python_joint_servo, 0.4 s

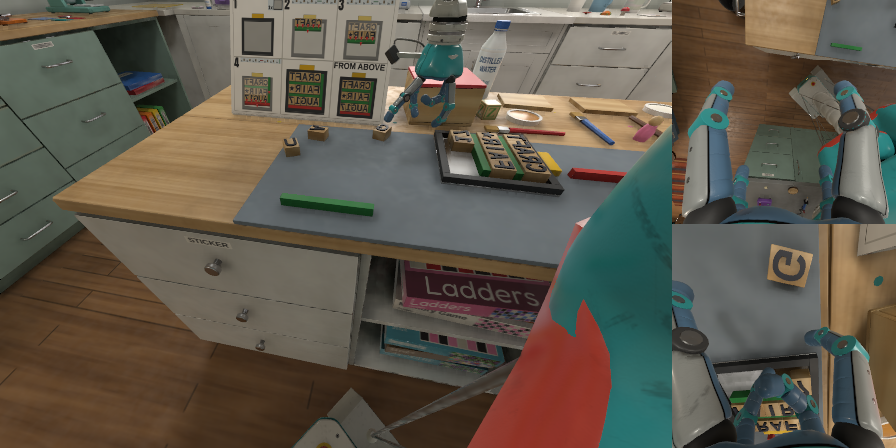R joints 29 81 -42 89 -94 77 -61, 397 -543 68, -5 1 -100, -29 -96 0, 68, tips 0 -98 105, 38 0 123, 0 -17 79, -24 0 123. L joints 131 24 -88 34 -55 115 -47, 488 63 540, -1 0 -100, 0 -100 0, 126, tips 0 73 123, 73 0 123, 0 -73 123, -73 0 123. Torso joints 439. Base. Head -42 45. Camera 137 -54 274, 53 -47 -71, -67 -74 0
right.servo_j([0.515, 1.419, -0.729, 1.549, -1.649, 1.350, -1.061])
right.gripper.move(0.068)
right.move_thumb(0.000, -0.098, 0.105)
right.move_index(0.038, 0.000, 0.123)
right.move_middle(0.000, -0.017, 0.079)
right.move_ring(-0.024, 0.000, 0.123)
left.servo_j([2.283, 0.411, -1.539, 0.587, -0.959, 2.003, -0.829])
left.gripper.move(0.126)
left.move_thumb(0.000, 0.073, 0.123)
left.move_index(0.073, 0.000, 0.123)
left.move_middle(0.000, -0.073, 0.123)
left.move_ring(-0.073, 0.000, 0.123)
torso.move(0.439)
base.move(0.000, 0.000, 0.000)
head.move(-0.732, 0.784)

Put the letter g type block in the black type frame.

right.servo_j([0.665, 1.246, -0.745, 1.413, -1.743, 1.418, -0.270])
right.move_ring(-0.023, 0.000, 0.122)
left.servo_j([2.283, 0.412, -1.539, 0.588, -0.959, 2.003, -0.828])
